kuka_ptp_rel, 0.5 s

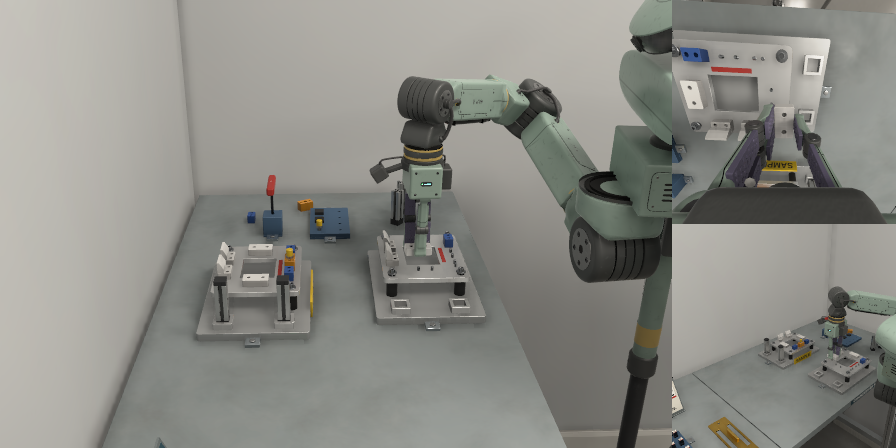R joints 76 109 -59 127 -55 101 49, 538 -27 119, 1 0 -100, -18 98 0, 23. Torso joints 569. Base. Camera 537 1150 669, 11 -91 -40, -99 -12 -1

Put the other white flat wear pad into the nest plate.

PTP_REL {A1 3.91, A2 -2.82, A3 -1.61, A4 4.04, A5 -2.30, A6 -1.23, A7 0.56}
GRIP(0.1)
